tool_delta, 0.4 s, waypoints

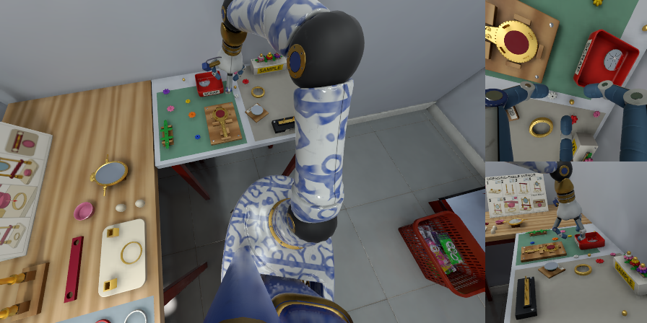R -61 500 548, -18 98 12, -6 -14 99, 56, tips 0 -36 137, 31 18 137, -31 18 137. Camera 579, 0 92 39, 100 0 0

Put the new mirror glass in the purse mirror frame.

R392408486517481482500i500500500m500500500
